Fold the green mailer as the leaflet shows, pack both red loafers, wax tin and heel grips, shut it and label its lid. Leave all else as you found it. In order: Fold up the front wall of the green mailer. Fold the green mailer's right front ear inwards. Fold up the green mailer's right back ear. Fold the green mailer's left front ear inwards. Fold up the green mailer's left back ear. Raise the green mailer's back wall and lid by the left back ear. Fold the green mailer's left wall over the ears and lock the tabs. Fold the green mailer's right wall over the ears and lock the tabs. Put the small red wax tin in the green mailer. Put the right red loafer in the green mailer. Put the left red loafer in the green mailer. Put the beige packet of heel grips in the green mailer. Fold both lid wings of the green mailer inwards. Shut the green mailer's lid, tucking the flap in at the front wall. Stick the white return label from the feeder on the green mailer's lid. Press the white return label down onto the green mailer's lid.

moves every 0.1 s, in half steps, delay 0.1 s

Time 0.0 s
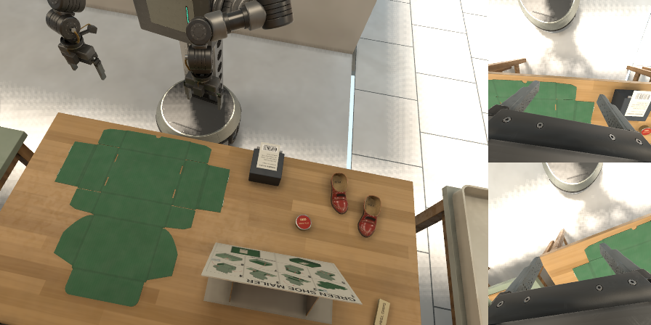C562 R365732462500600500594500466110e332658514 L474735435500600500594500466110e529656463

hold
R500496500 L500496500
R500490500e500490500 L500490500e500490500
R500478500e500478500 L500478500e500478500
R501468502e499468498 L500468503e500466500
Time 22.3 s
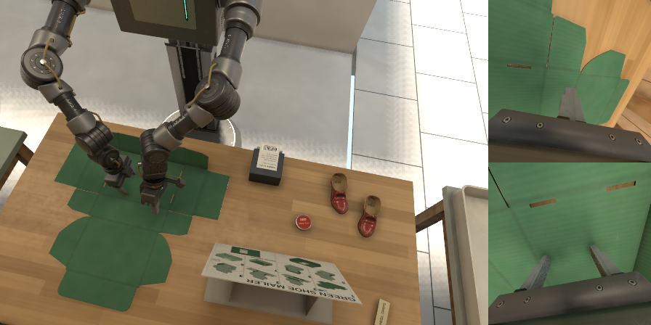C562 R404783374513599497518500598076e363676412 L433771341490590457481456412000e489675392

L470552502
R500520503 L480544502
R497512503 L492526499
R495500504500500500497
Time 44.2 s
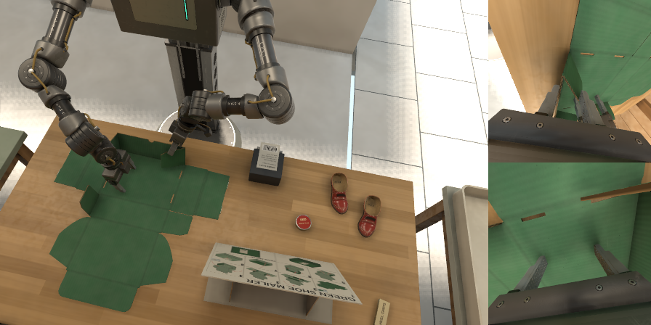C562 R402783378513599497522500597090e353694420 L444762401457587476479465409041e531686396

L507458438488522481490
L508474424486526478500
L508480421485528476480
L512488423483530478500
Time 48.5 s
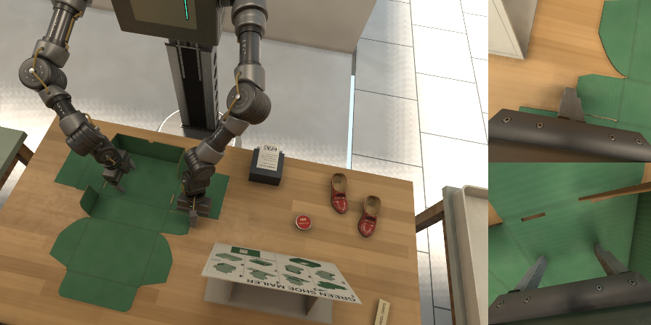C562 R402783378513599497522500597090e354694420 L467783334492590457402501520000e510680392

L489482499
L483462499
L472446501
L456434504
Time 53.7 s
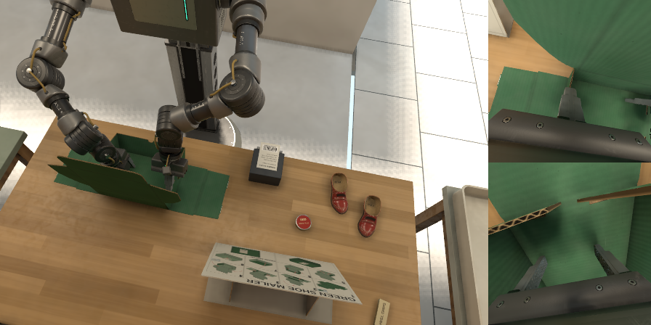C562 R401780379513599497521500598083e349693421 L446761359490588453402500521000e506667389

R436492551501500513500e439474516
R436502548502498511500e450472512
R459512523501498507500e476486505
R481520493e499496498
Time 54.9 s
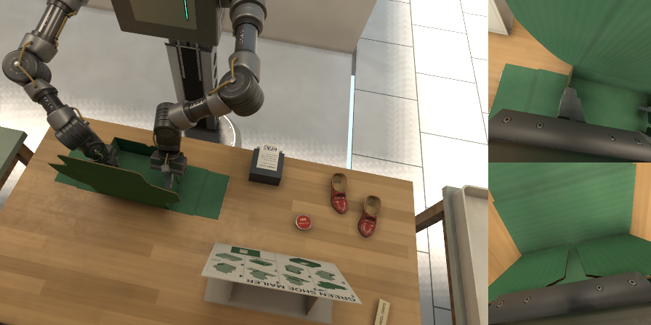C562 R386784383505600499521500598064e344689422 L445757361490590457402500521000e506663389

L585498506522500494500
L594512500523500496500
L594532500523500496500
L591546497522500494500
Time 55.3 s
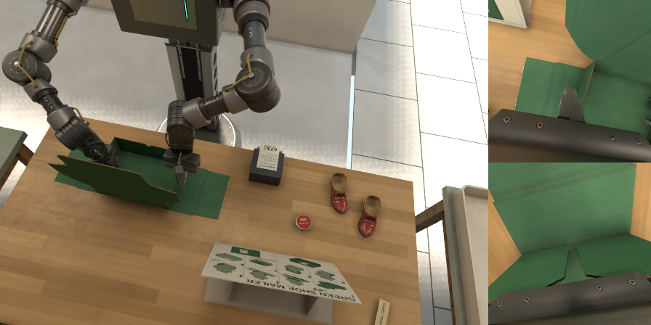C562 R386784383505600499521500598064e344690422 L460756363493595468402500521000e518661389

L588554497522500494500
L587556496520500496500e547518512
L588558497520500496500
L590556496520500496500
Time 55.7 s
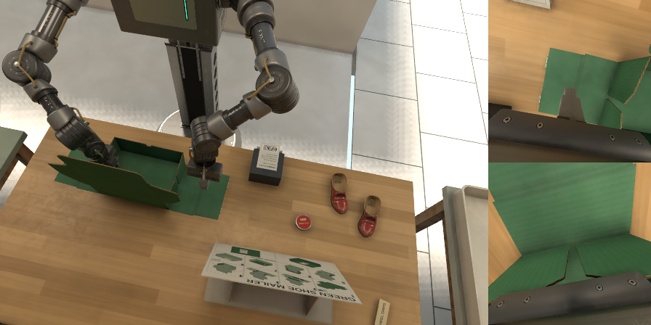C562 R386784383504600499521500598064e344690422 L479766363496598483402500521000e530665392

L591556497522500494500
L581552498520500496500
L551532498513500497500
L519514497
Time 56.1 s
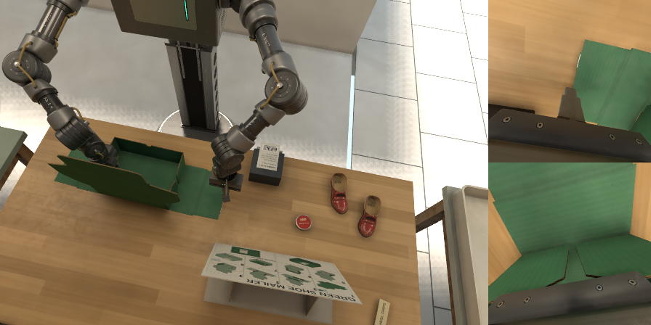C562 R386784383504600499521500598064e344690422 L498777363499600497402500521000e536671394

hold
hold
hold
hold
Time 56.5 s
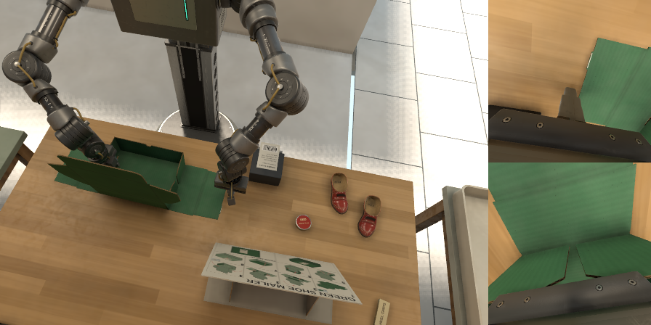C562 R386784383504600499521500598064e344690422 L500779363500600499402500521000e537671394

hold
L496500495
hold
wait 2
L493522498507506499500
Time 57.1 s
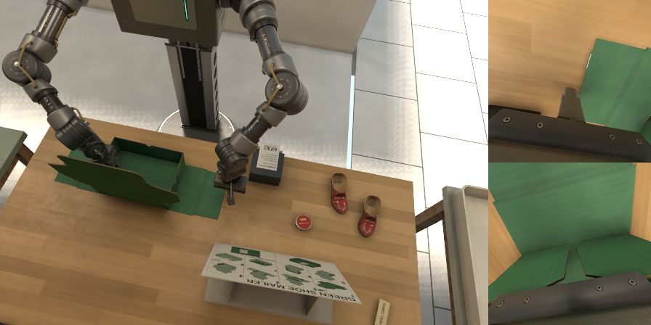C562 R386784383504600499521500598064e344690422 L500778363500600499402500521000e536671394

L489540499514512498500
L487538498513510497500
L490520498
L484510500
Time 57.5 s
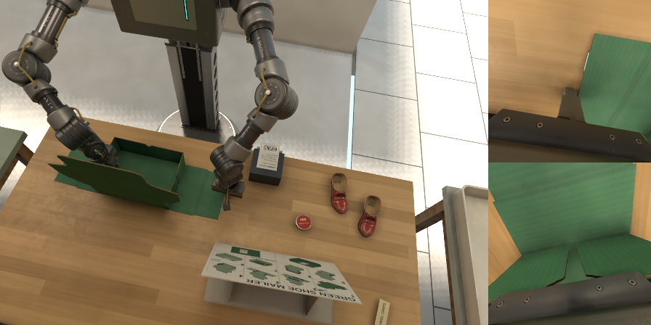C562 R386784383504600499521500598064e344690422 L498784363502600506404500527000e530675393

L480506504
L479506503501500502500
R500520494 L487504501500500503500
L489498499487500506500
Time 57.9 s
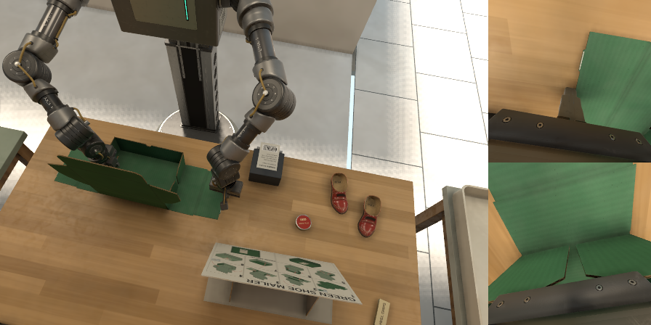C562 R386784383504600499521500598064e344690422 L497784364503600506404501526000e528676393

L489488499474500510500
L487476501468498518500
L484468500470496524500
L479466503477492528500e582486532
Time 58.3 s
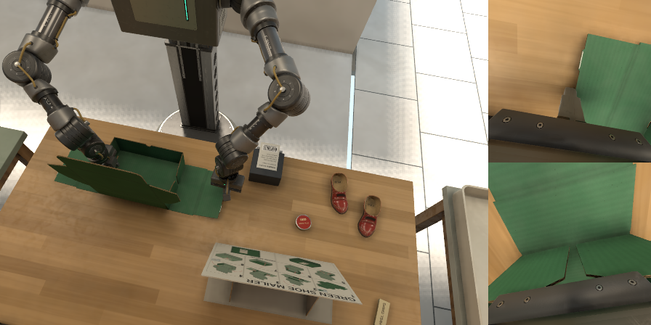C562 R386784383504600499520500598064e344690422 L496780364493599485403497525000e543673397

L473462502485488534500e576490535
L466460506496490538500e567494534
L458460507503494540500e552498529
L451464508510500539500
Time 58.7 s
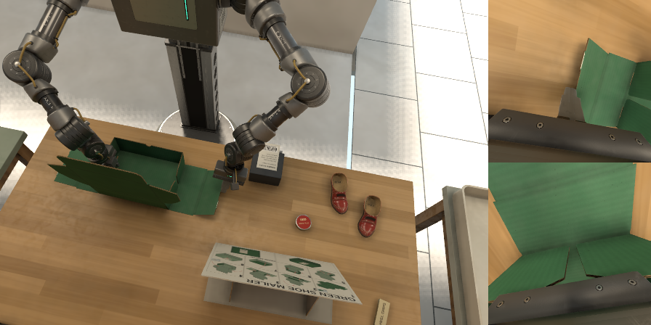C562 R386784383504600499520500598065e344689422 L492772365472593478405475518000e556672403

L446468508513504539500
L441480509515506538500
L441494509513506539500
L454526506513506539500
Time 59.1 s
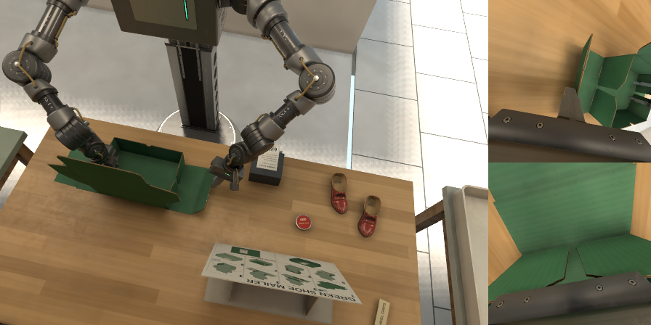C562 R386784383504600499520500598065e344689422 L482767367450586487414453518000e560673406

L469556504510504536500
L479564503508502527500
L486550502506500522500
L483518502503500516500
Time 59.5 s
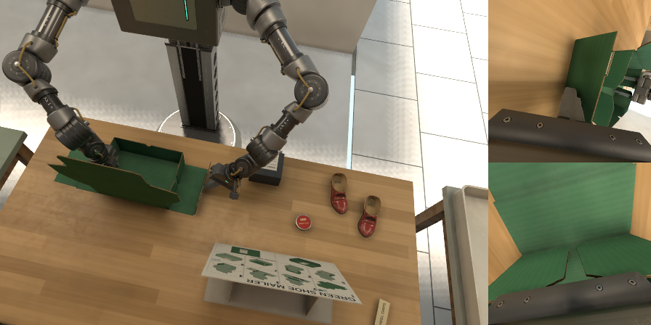C562 R386784383504600499520500598065e344689422 L477777368430572494429432516000e558687409

L476490503502500511511
L467470505502500509500
L460466506502500506528
L451472508
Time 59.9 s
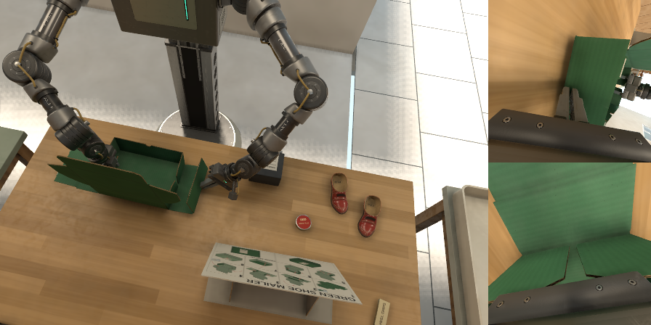C562 R386784383504600499520500598065e344689422 L472773369426567494433427515019e559687409

L445476511500500500530
L443472510
L443468510500502497521e479480479
L447468509499502490500
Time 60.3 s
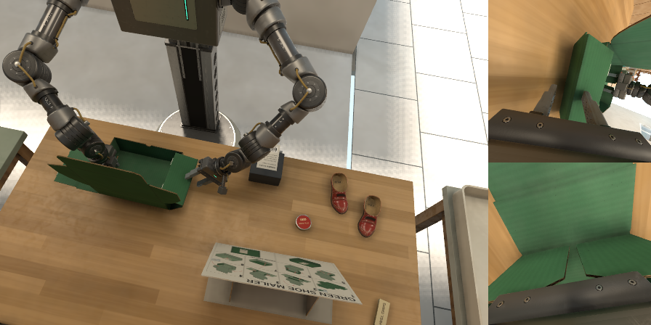C562 R386784383504600499520500598065e344689422 L462766372426567494433427515062e556685406

L450470507498500483506
L453480507496500474500
L453488507495500467500
L456496507493500461500
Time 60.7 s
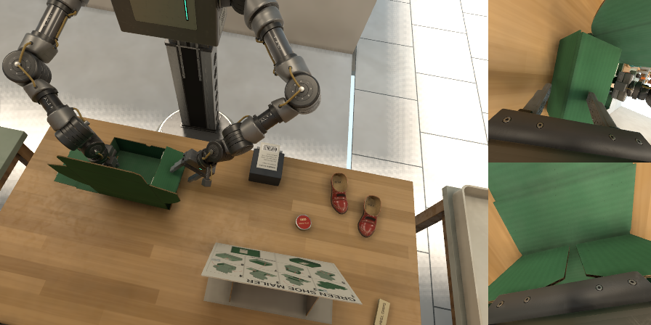C562 R386784383504600499520500598065e344690422 L453761374435576493424437517068e550680402

L461502505491500460500
L469508504490500461500
L474514501493500461497
L482520500493500461500
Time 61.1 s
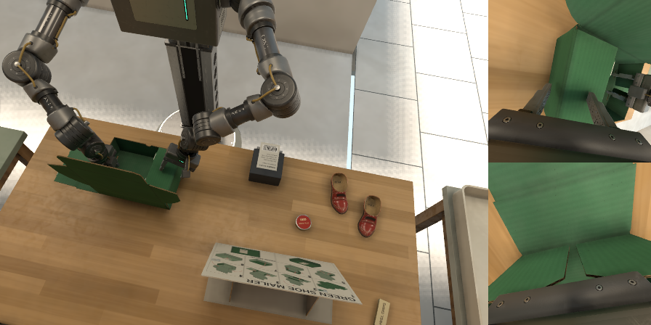C562 R386784383504600499520500598065e344690422 L446762375458590488410460520068e533673393

L486524499493500461500
L493534498491500463500
L497540497492500464497
L502542496493500471500
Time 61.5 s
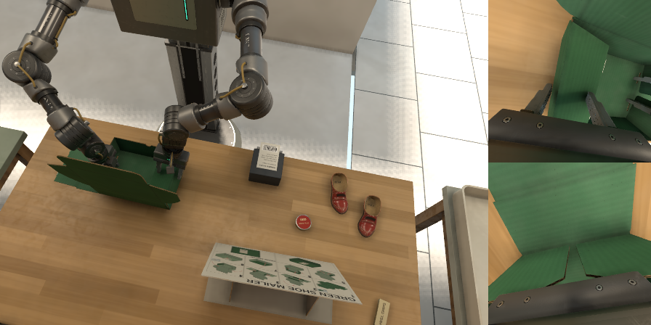C562 R386784383504600499521500598065e344690422 L443768376485597481403489522062e507670389

L506540495496500480487
L512538495498500489500
L513534494500500494485e487514503
L516530494
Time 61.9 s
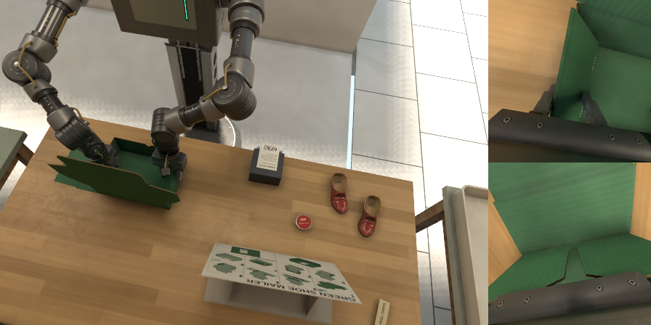C562 R386784383504600499521500598065e344690422 L445774375495598479402499522043e500673390

L513526494500500500480
L517520493
L515516492500500500490
L510514494503500500490
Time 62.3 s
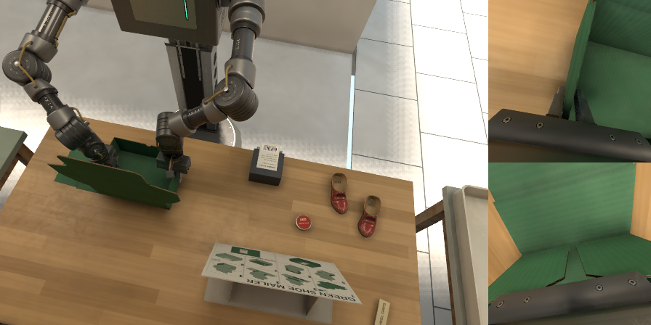C562 R386784383504600499521501598064e344689422 L448777375495598478402500521018e501674390

L506512495502500499492
L502510496502500499494
L502510496502500499495
L500508497503500500495
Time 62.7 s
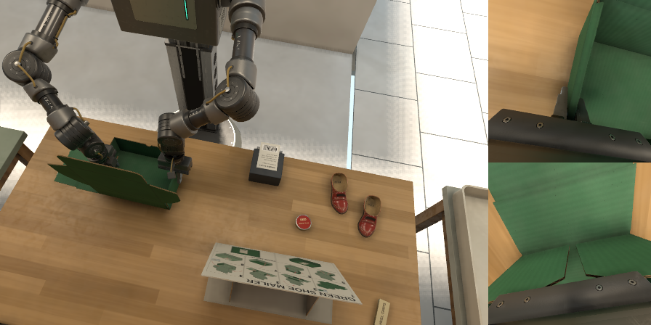C562 R386784383504600499521501598064e344689422 L449778375496598479402500521009e502675390

hold
hold
hold
hold
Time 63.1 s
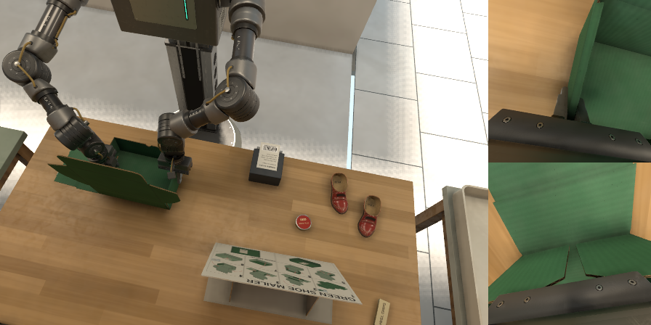C562 R386784383504600498521501598064e344689422 L449778375496598479402500521008e502675390

R511482506496498495497 L500516497501500502508
R520444517495492494496 L500524497
R516420515490480498500 L500530497502500499508
R502420514488470505497e472440495 L499530498
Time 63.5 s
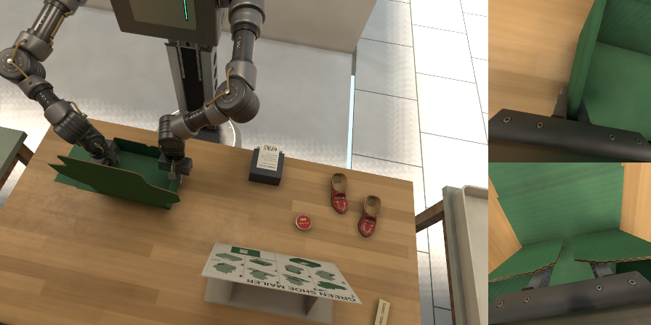C562 R389776385507600496517503599060e340687423 L449779374496598479402500521010e503676391

R494428511487464509500e479432492 L500528500
R491436511488464511497e482424492 L500534500
R481452509491462511500e482438497 L500540500
R471468507492462509497e474456507 L499542498
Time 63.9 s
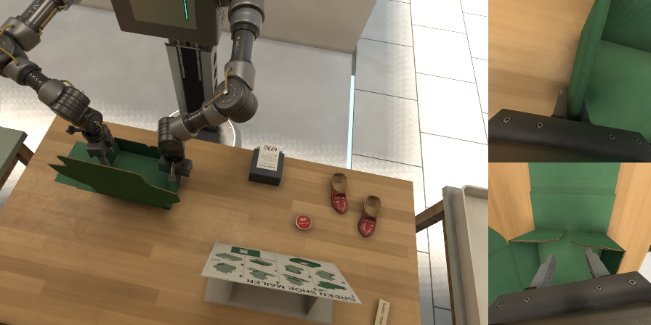C562 R387760389502599486487514598054e334671421 L449781375497598482402501521010e501677391

R460488506495462510500 L499532496494502502508
R453500504496462511497 L499520496
R449506505499462511500 L499518496
R450506507499462511497
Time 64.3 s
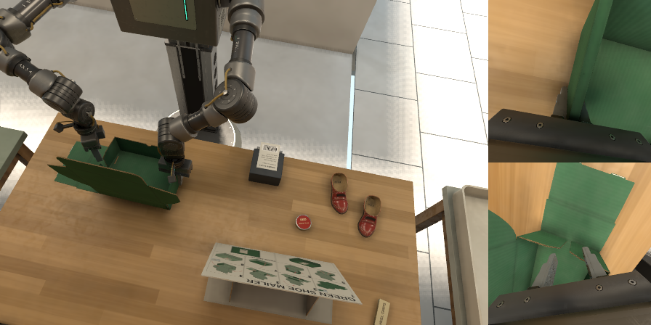C562 R379758391499599483463515592048e329668424 L449781375497598482402501521010e501678391

R448506511496462511500
R448508511498462510497
R446514508501462507500
R441522509504462507497
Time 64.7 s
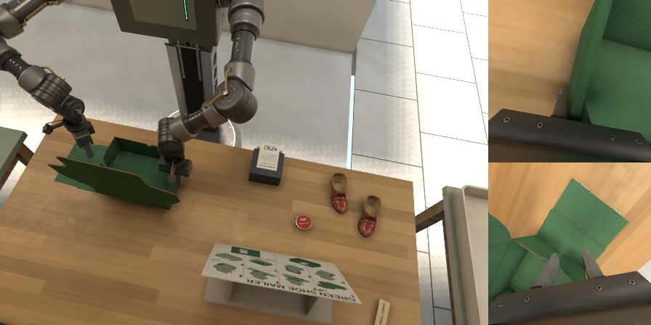C562 R367760393497598481436512575042e320667431 L449781375497598482402500521010e501678391

R437530510507462505500
R433536511511462504497
R431540513513462502500
R428544512513462502497e473508529
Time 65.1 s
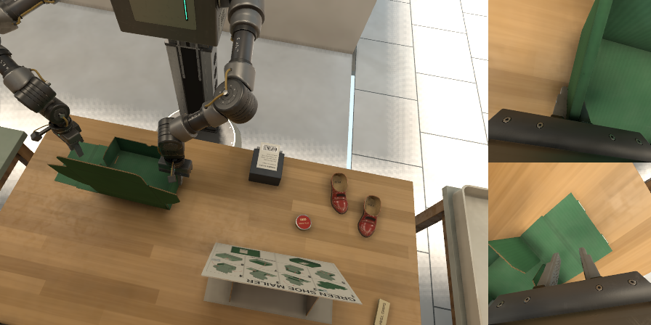C562 R353767396499599487417506556036e312669438 L449781375497598482402500521010e501678391

R430542511514462501500e480506523
R430542511514462501497e488504513
R431542513514462501500
R434538513511466501497
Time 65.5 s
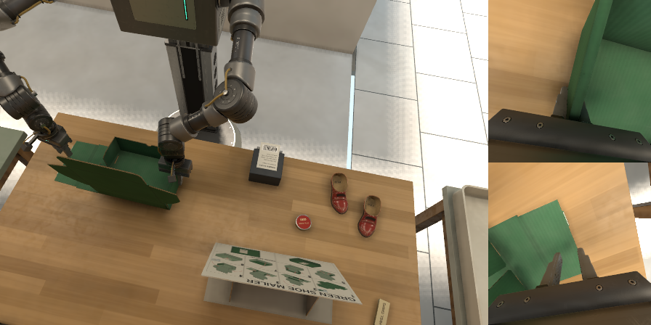C562 R340775399500600496406502534030e310670441 L449781375497598482402500521010e501678391

R457524506506478500500
R484510500503490500497
R500502497
R503502497501500502497
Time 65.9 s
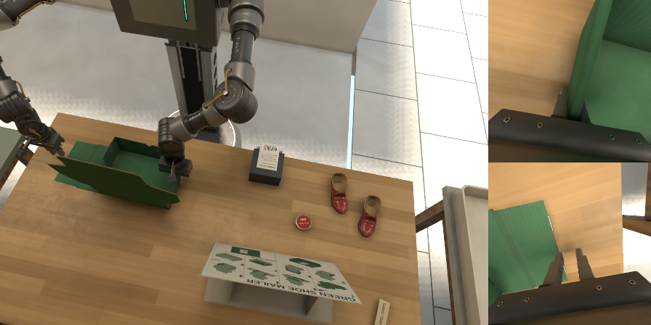C562 R333778401501600500402501521024e309671442 L449781375496598482402500521010e502678391

R500502497
R500502497500502500497
hold
R500502497500500500497
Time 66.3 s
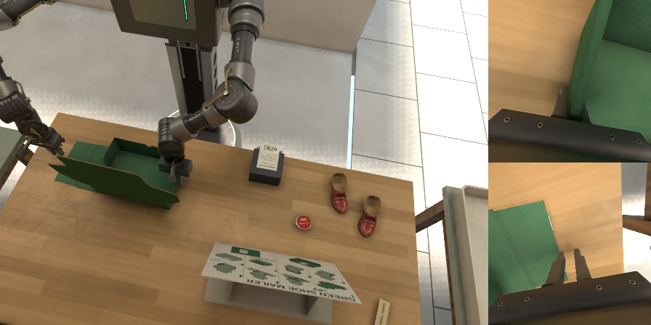C562 R333778401500600500402500522018e309671442 L449781375496598482402500521010e502678391

hold
R500502497500500500497
hold
R500502497500500500497
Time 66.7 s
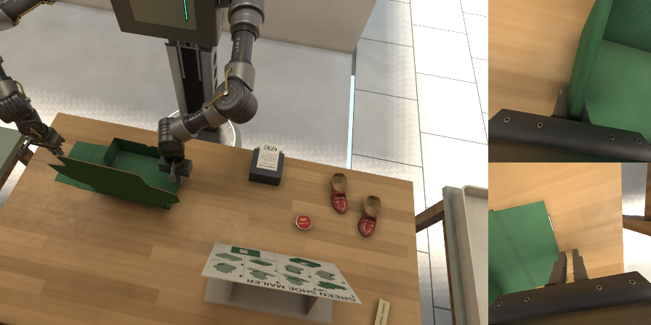C562 R333778401500600500402500522012e309671442 L449781375496598482402500521010e502678391

hold
R500502497500500500497
hold
R500502500500500500495
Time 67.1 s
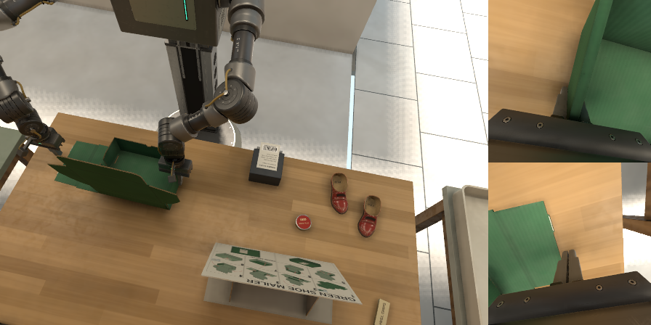C562 R333778400500600500402500522001e309671442 L449781375496598482402500521010e502678391

R504514499506496498500
R509532498513492497500
R510536496514492498500
R509524495
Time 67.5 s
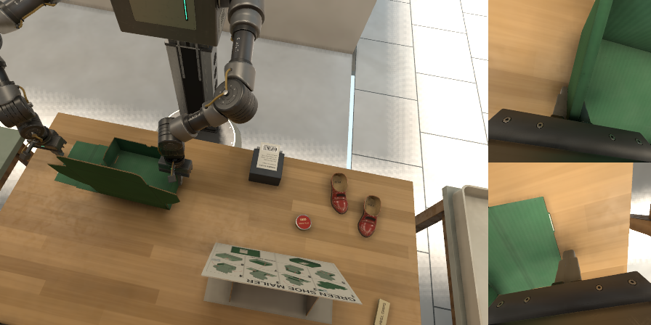C562 R334783401502600506402501518000e313674438 L449781374496598481402500521010e502678391

R512512495
R519504494
R522504494
hold
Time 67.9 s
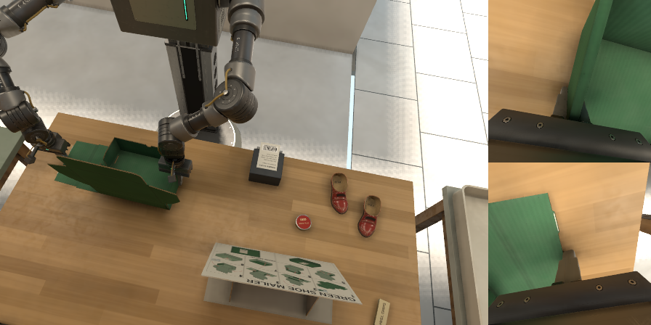C562 R336784400501600507402499518000e315675436 L449781374497598481402501521010e502678391

R510500494492498499500
R510492494476498503500
R512480495465500499500
R514470495462504493500
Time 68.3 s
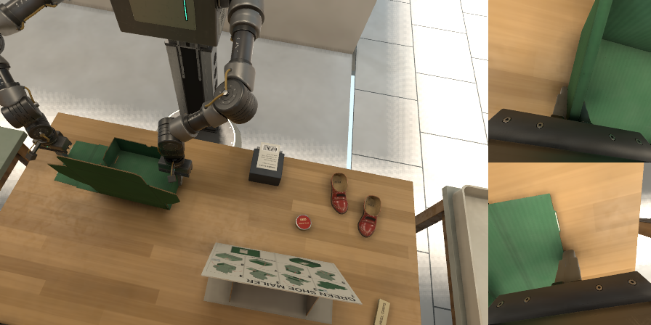C562 R336783400498600493402500518000e309674442 L449781374497598481402501521010e502678391

R520464493466508485500
R525462492469510480500
R532462491475510471500
R539462490484508464500
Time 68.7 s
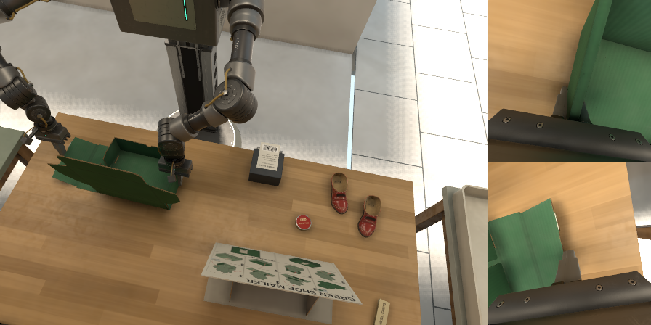C562 R339776400506596473403512523000e301673453 L449781374497598481402501521010e502678391

R548462488491502460500e474492544
R553462485494496457500e484494530
R556474482494494460500
R556486482494494460500
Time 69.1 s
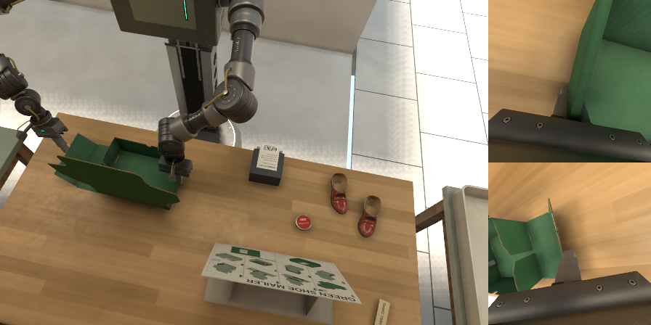C562 R347768398531589467411539522000e295671462 L449781374496598481402500521010e502678391

R549514486494494460500
R536548490495496461500
R526562493495498467500
R517558495496498474500
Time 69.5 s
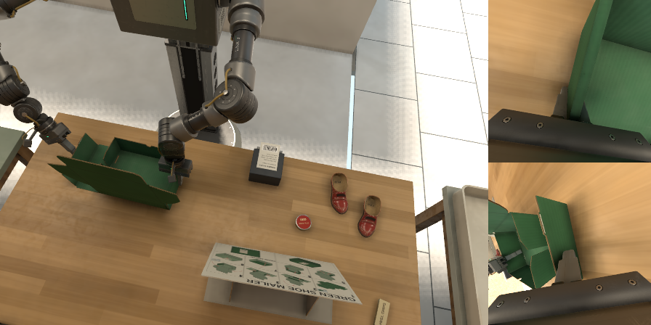C562 R356773396555576466424563518000e296678464 L449781374496598481402500521010e502678391

R514532495497498484500
R519500494498500489511
R527476492498500491500
R536466490499500493528
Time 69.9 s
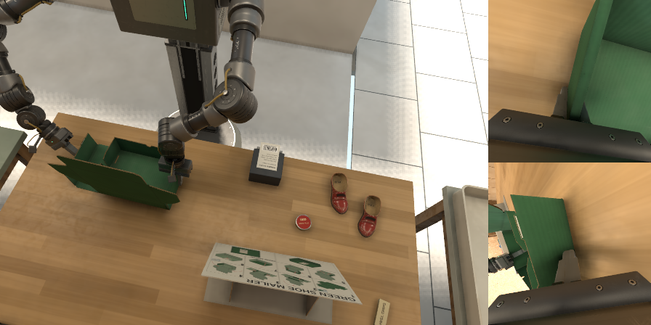C562 R359775395564568464432572515000e297685464 L449781374497598481402501521010e502678391

R545468487
R549474486500500497540
R553474485500500500540e509490476
R558468484500500500540
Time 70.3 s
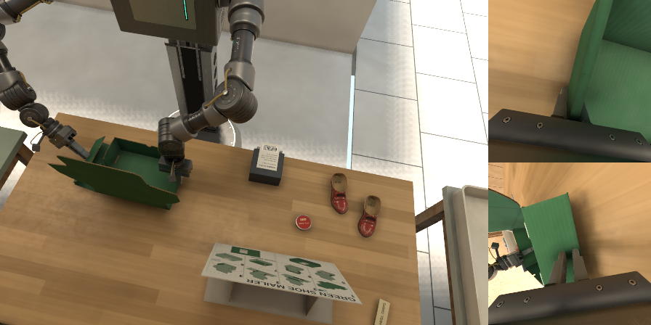C562 R366769394564567464433573516029e298683463 L449781374497598481402501521010e502678391

R565466483501498504534
R568468483504498510522
R568476483505498517500 L497518497
R569486482506498522500 L497518497
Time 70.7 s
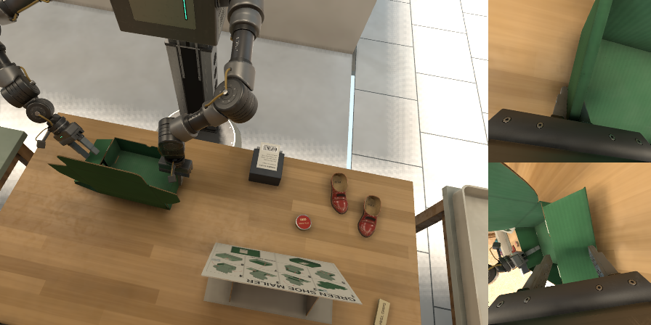C562 R375761391556575465425564517069e300678456 L450781374497598481402501521010e502678391

R568500483507498526500
R562510486509498529497
R555520487508498530500
R548528488508500530500
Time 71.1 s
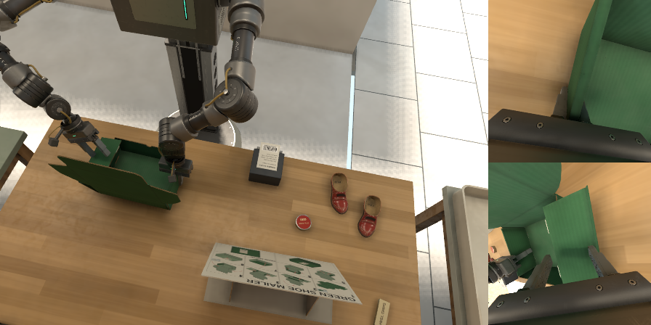C562 R384759389535589471411541520067e312671439 L450781374496598481402501521010e502678391

R539536490507500529500
R533542492508498527500e587496432
R526552493508498527500e586504440
R524560495508498525494e585524452
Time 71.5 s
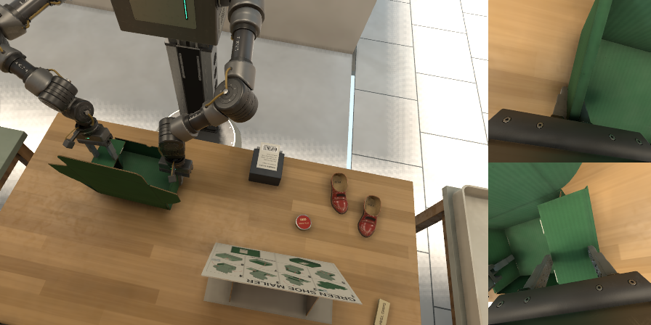C562 R387761389512596475404518522068e325667427 L450781374496598481402501521010e502678391

R519570494506500519500e567538468
R499506490502500499500 L499506493502500499500
R498506491501500492500
R495508488499500493505
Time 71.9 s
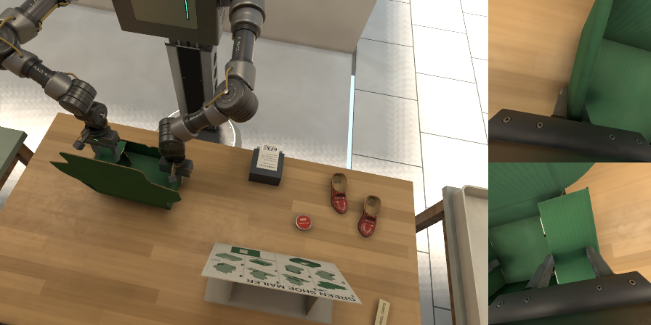C562 R387761387500598479403505523062e337664419 L450781374497599483402501522010e501677391

hold
L500506497
R500500500
R499502498499502498500
